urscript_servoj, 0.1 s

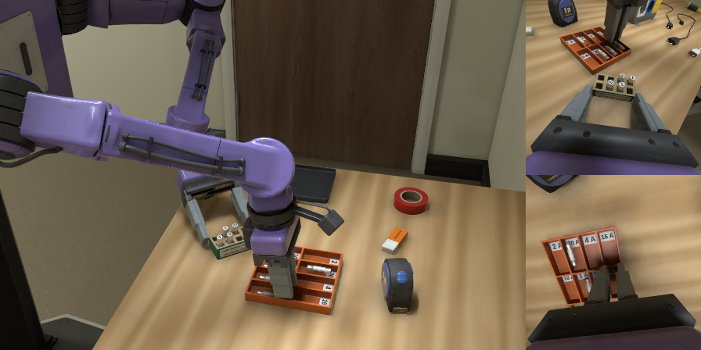R joints 103 1 46 55 105 69 15, 640 -42 833, 14 2 -99, 13 -99 0, 17. L joints 78 55 69 124 -5 37 67, 491 62 821, 63 -56 -54, -66 -75 0, 72. Torso joints 700. Camera 877 -688 1486, -32 77 -55, 93 38 -1
servoj([1.7996, 0.0118, 0.8102, 0.9519, 1.8327, 1.2086, 0.2680]) # right
rq_move(209) # right
servoj([1.3656, 0.9578, 1.2006, 2.1606, -0.0789, 0.6442, 1.1673]) # left
rq_move(58) # left
set_torso([0.700])

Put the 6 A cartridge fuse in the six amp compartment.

servoj([1.8074, 0.0134, 0.8118, 0.9557, 1.8334, 1.2142, 0.2664]) # right
rq_move(0) # left
